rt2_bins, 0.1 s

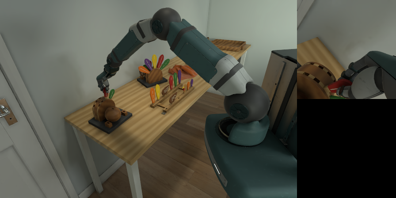R 597 -472 186, -2 -12 -99, 82 -56 5, 2, tips 15 40 125, 24 57 125, 6 56 125. Base. Camera 318 427 653, 4 -86 -52, -100 0 -7

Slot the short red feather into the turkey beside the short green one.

0 128 128 126 128 128 128 254 128 128 128 128 128 128 128 128 128 128 128 128
